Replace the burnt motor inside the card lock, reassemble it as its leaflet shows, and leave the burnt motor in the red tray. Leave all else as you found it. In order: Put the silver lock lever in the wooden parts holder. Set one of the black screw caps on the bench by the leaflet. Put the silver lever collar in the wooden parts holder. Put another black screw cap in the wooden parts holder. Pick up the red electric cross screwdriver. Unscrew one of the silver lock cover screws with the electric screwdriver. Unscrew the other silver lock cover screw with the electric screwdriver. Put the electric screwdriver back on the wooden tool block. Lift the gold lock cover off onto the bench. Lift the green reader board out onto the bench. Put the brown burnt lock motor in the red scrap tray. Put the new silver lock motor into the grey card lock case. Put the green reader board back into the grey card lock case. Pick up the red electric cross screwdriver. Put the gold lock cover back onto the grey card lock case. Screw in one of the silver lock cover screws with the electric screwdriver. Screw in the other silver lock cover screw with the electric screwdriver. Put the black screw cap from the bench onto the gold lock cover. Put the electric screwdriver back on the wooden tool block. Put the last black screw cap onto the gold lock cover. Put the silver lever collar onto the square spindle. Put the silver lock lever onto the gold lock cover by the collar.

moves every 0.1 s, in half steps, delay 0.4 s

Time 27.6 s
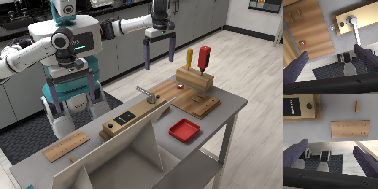C534 R435637439500600500418500443128e367601442 L519627501500600500418500443128e525592569

hold
R500496500 L500496500
R500484500e500486500 L500486500e500486500
R500470500e500470500 L500470500e500470500
R500458500e500458500 L500458500e500460500
R500450500e503454501 L500450500e499454498
R500448500e503452501 L500448500e499452498
R500452500e500452500 L500450500e499452498
R500458500e500456500 L500458500e500456500
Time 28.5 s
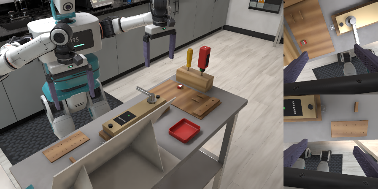C534 R435631439500600500418500443128e367595442 L519620501500600500418500443128e525586569

R500458500e500458500 L500460500e500458500
R500460500e500460500 L500460500e500460500
R500460500e500460500 L500460500e500460500
R500462500e500460500 L500460500e500460500
R500460500e500460500 L500460500e500460500
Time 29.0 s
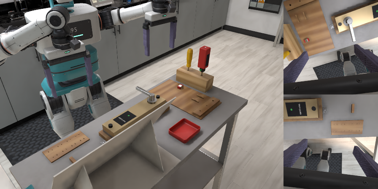C534 R435618439500600500418500443128e367583442 L519608501500600500418500443128e525574568

R500466500e497464499 L500466500e501462502
R500478500e497472499 L500478500e503470503
hold
hold
hold
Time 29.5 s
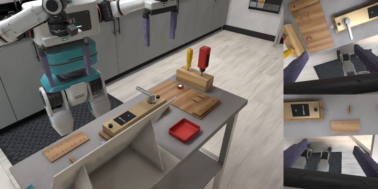C534 R435607439500600500418500443128e367572442 L519597501500600500418500443128e525563568

L500498500
hold
B502500501
B511500505
B527500512
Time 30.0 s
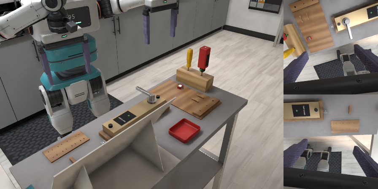C534 R435606439500600500418500443128e367570442 L520596501500600500418500443128e525561569

B542501520
B551501524
R504502499 B553501525
B550501523
B540501519
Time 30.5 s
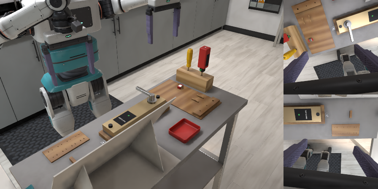C534 R445606433500600500420500441128e377570433 L527596498500600500420500440128e531561565

B526501512
hold
hold
hold
hold
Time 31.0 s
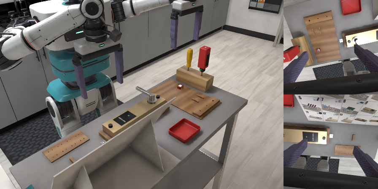C534 R470607417500600500424500435128e401570413 L547596488500600500425500434128e544561556

hold
hold
hold
R500512504500500500460e493496498 L492510497500500500460e499496503
R501526508500498500460e489492498 L482524492500500500460e498490507
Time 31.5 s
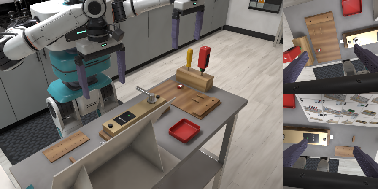C534 R469606418500600500424500435128e401570413 L546596489500600500424500434128e544561556

R502548516500498500460e483496496 L466542485500498500460e497484508
R500568523500496500500e481498494 L453558477500496500500e495484504
R501586530500496500460e483510494 L443572472500496500460e498500490
R503594531502496499460e491528493 L437578470498496501460e502514482
R503598531502496499460e496540495 L437582470498498501467e503522475
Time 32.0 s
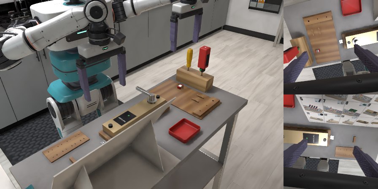C534 R470612420500600500425500434127e399569412 L542601487500600500425500434109e544559557

R501594532502494499462 L437582470499498503500e501522470
R502586527 L435582469499496503500
R501574521 L437580470500496500500
R500554513500498500500 L446576476e497536458
R500534504 L456568480498498501500e499538468
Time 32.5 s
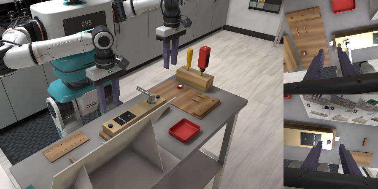C534 R470637428500600500428500431028e397577411 L526622479500600500427500432036e544562552

R500516500 L474552488
L492534497
L500518500
hold
hold
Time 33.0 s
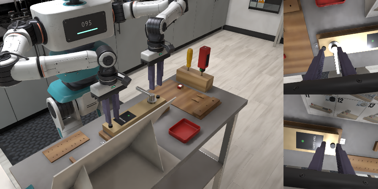C534 R470650431500600500429500430028e398583411 L513642473500600500429500430036e543570542

R500500500
L498500501
R492502501 L489504500
R484508502 L481512501
R485522501499500498500 L484532502
R491534499 L494550500500498500500
R496532500 L500548500
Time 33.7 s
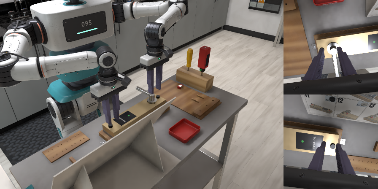C534 R470650431500600500429500430028e397583411 L513644473500600500429500430036e543572542

R498524501 L500534500
R498512501 L500516500
R500504500
hold
R500500500500498500472 L500500500500500500464
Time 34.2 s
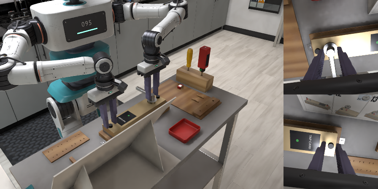C534 R467657431501600500429500430028e395587410 L510654473500600500429500429036e543577540

hold
R500500500500500500500
hold
hold
hold
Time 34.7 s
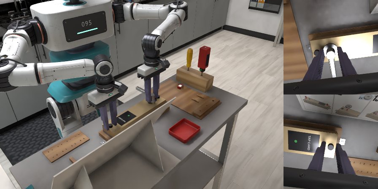C534 R467658431500600500429500429028e395587410 L510655473500600500429500429036e543577540

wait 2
R500490500 L500490500
R499480498 L500480500
R496472491 L500466500
R494478479 L501466502
R490502450 L505470507
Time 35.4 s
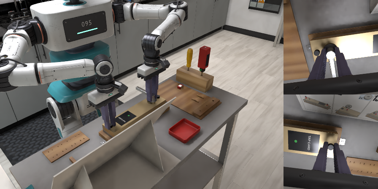C534 R467657431500600500429500429016e395587410 L510655473500600500429500429023e543577540

R483528427 L511476517500500500500
R483546425 L526500540497500497500
R485552437 L539526562493500494500
R491552465 L545538575493500492500e518514592
R498546488 L548540576493500492500e510512595
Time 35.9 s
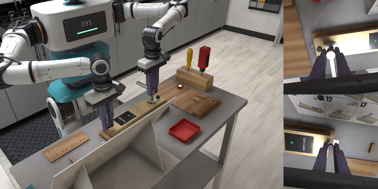C534 R465656421500600500429501429016e390586410 L511647475500600499429500429023e544573543

R501538497 L543546569495500493500
R501532502 L538552561495500493500
R500524500 L527550543495500493500
R498520501500500500514 L515544524
R500512500500500500512 L508534510499500498500
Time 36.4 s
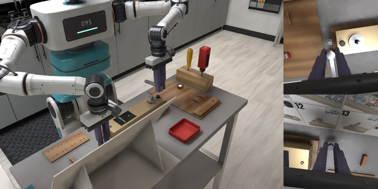C534 R463669412500600500429500429016e388591410 L523656494507599492429500429023e548577567

L504530505
L501524502
L500520500498500501514
L497512499498500501513
L500504500500500500500
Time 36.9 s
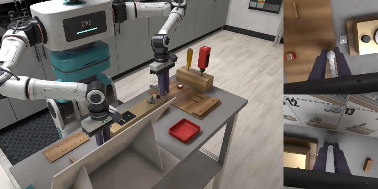C534 R463673412500600500429500429024e389593410 L527668500510599490429500429023e547582574

hold
hold
hold
hold
hold
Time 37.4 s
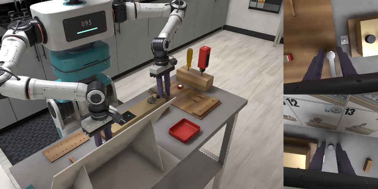C534 R463673413500600500429500429028e389593410 L527671500510599490429500429036e547584574

L500488500
L500472500
L497450499500498500500
L496436495500496500519
L489438483501484504500e501470480
L482448468504472505500
L478454464505468507500
L475456462503466507500
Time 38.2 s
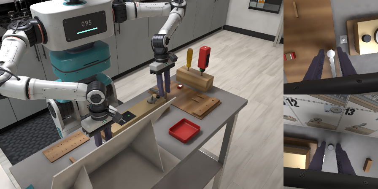C534 R463673412500600500429500429028e389593410 L527663500510599489430500429036e547580575

L475462462503466507500
L474468460502466506500
L473480457502466506500
L472494455503466507500
L469508452503468507500
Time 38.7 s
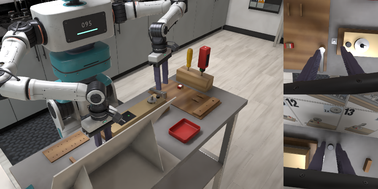C534 R463673412500600500429500429028e388594410 L521649491507600494451498413055e547574562

L469518452502468506500
L474524459502472506500
L480530469501478504500
L489530483
L497526493498498501500
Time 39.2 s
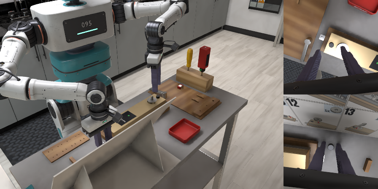C534 R463673412500600500429500429028e389594410 L513646479502600499481500402055e545573545

L499514498
hold
L500500500
hold
L502502499
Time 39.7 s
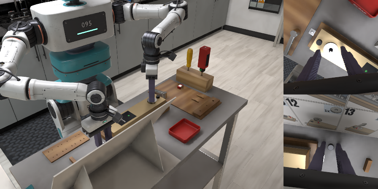C534 R463673412500600500429500429028e389594410 L510654473500600500495500400055e543577540

L502510499
L500516500
L500518500
L500518500
hold
L500504500
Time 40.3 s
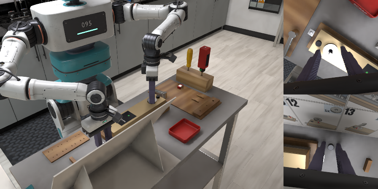C534 R463673412500600500429500429028e388594410 L510656473500600500494500400055e543578540

hold
L501500502500500500460
L501500502500500500460
L500500500500500500460
hold
L500500500500500500460
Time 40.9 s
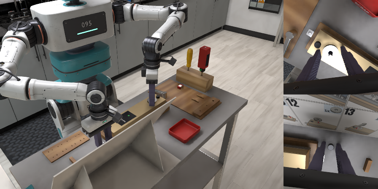C534 R463673412500600500429500429028e388594410 L510658473500600500494500400055e543579540

L500500500500500500490
L500500500500500500490
L500500500500500500490
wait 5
L500490500
L500478500e501484502
L500472500e498476501
Re500498500 L500470500e498482501
L500468500
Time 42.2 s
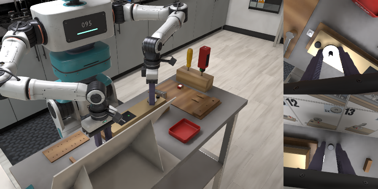C534 R463673412500600500429500429028e388594410 L510658473500600500494500400043e543579540

L504466500
L521476516
L544488531
L565512548
L577534556
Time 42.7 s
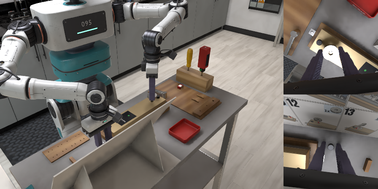C534 R463673412500600500429500429028e389593410 L510650473500600500494500400043e543574541

L576556555
L567568547
L555564537
L541554529
L523542517e500512513
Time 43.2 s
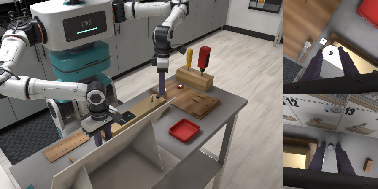C534 R463673413500600500429500429028e389593410 L525653484499600500494500400043e547578558

L511534507e500504500
L504528500
L500524500500500500514
L498514501500500500512
hold
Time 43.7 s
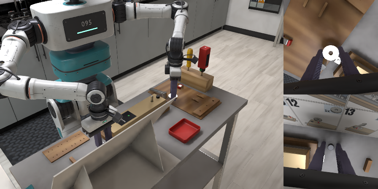C534 R463673413500600500429500429028e389593410 L537668492500600500494500400043e548582564

hold
hold
hold
hold
hold
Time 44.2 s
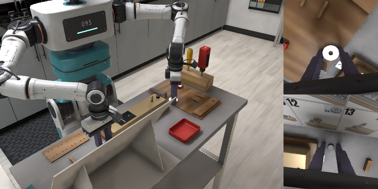C534 R463673412500600500429500429028e389593410 L537672492500600500494500400056e548584564

L500486500
L499470498
L489448493
L474434486500500500473
L450434470
L431444458
L425456454
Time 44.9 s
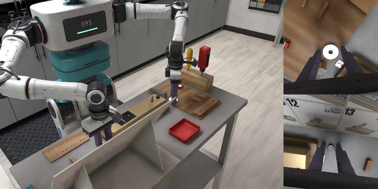C534 R463673412500600500429500429028e389593410 L536667492500600500494500400055e548581564

L433466459
L459494475
L484516491e496498484
L497518499e499498496
Le500502500
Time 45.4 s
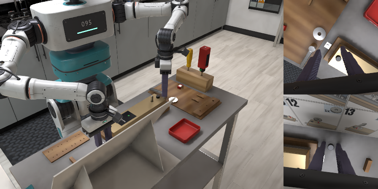C534 R463673412500600500429500429028e389593410 L521652483501600500494500400034e546576551

hold
hold
L502510499
L500518500
L501522502
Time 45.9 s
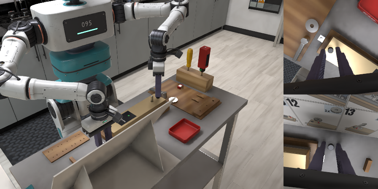C534 R463673412500600500429500429028e389593410 L517653480500600500494500400028e546576549

L501520502
L500512500500498500500
hold
hold
L500498500500500500472
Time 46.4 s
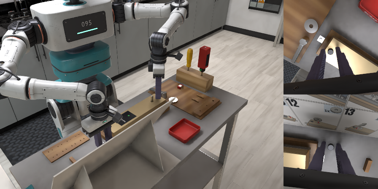C534 R463673412500600500429500429028e389593410 L517657481500600500494500400028e546578549

hold
L500500500
hold
hold
hold
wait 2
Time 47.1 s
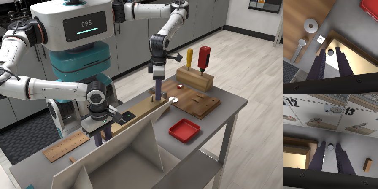C534 R463673412500600500429500429028e389593410 L517658481500600500495500400019e546578549

L500490500
L503478501
L513470501
L530474499
L558494500
L584518501
L589542503
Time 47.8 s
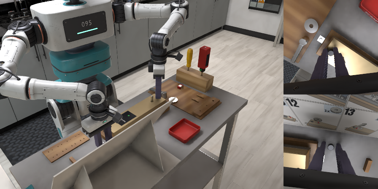C534 R463673412500600500429500429028e389593410 L518655481500600500495500400016e546577550

L580556502
L562554500
L543546501
L523536500
L511530500
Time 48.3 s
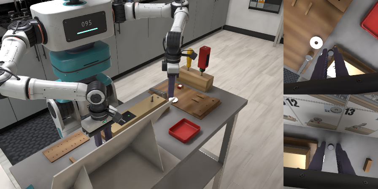C534 R463673413500600500429500429028e389593410 L536659481499600500495500400016e547580554

L504524499
L502520499500500500515
L500514500500500500512
hold
hold
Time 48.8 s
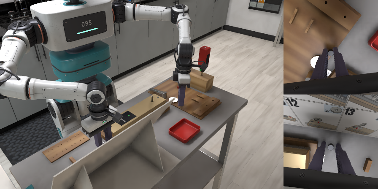C534 R463673412500600500429500429028e389593410 L544670481500600500495500400016e547585554

hold
hold
hold
hold
L500488500e501486502
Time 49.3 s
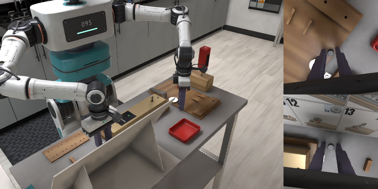C534 R463673412500600500429500429028e389593410 L544672481500600500495500400028e547586554

L501472502
L505450509500496500500
L513432518500488500528
L522420530500480500500
L530416540500474500500
L532414546501472502500
L533414547501470502500
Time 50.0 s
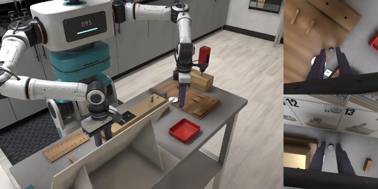C534 R463673412500600500429500429028e389593410 L545664482500600500498500400028e547580557

L532414546502470499500
L532414546502472499500
L535416549500470500500e493472537
L539422554501470502500e492474535
L545432562503470501500
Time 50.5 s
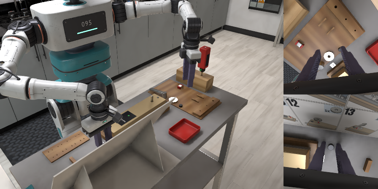C534 R463673412500600500429500429028e389593410 L554641494500600499523499403056e547573570

L550444569502470499500
L554454574502470499500
L554460576502472499500
L550474569502474499500
L541488557500478500500
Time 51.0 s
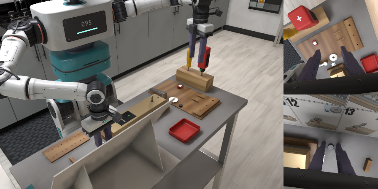C534 R463673412500600500429500429028e389593410 L564619509500600499549500413056e545568581

L525506533500488500500
L509518512502496499500
L501516502
hold
hold
